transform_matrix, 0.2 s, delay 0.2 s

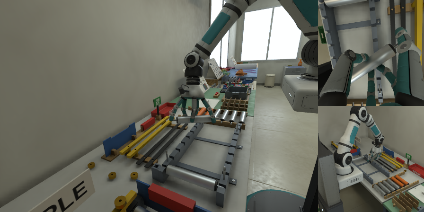R 514 255 137, -5 31 -95, 47 -83 -29, 29, tips 0 -23 146, 89 -29 145, 12 18 145, -12 18 145, -89 -29 145. Base. Camera 294 873 421, 50 -81 -31, -86 -50 -8
matrix: 0.881 0.471 -0.045 0.514 0.461 -0.833 0.306 0.255 0.107 -0.291 -0.951 0.137; gripper: 0.029; thumb: 0.000 -0.023 0.146; index: 0.089 -0.029 0.145; middle: 0.012 0.018 0.145; ring: -0.012 0.018 0.145; little: -0.089 -0.029 0.145
base: 0.000 0.000 0.000

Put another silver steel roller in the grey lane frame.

matrix: 0.978 0.207 0.037 0.482 0.179 -0.911 0.370 0.349 0.110 -0.355 -0.928 0.144; gripper: 0.014; thumb: 0.000 -0.006 0.137; middle: 0.012 0.005 0.140; ring: -0.010 0.003 0.138; little: -0.089 -0.028 0.145
